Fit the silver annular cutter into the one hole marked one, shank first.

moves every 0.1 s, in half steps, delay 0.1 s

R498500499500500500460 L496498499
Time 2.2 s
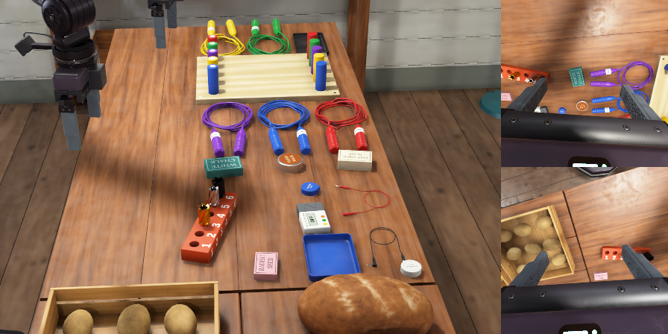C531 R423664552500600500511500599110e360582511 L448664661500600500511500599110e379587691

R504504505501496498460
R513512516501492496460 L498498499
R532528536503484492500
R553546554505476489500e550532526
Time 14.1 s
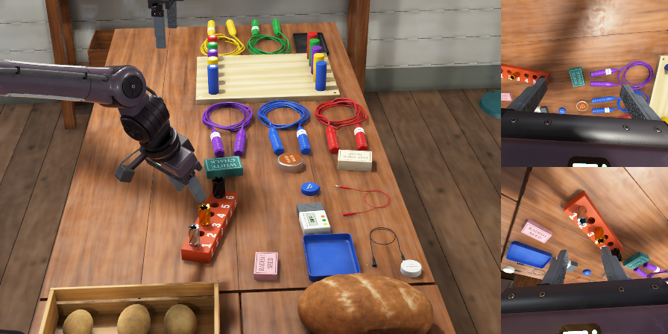C531 R466708570530591530429500571050e383618513 L448664661500600500511500599110e379586691

done
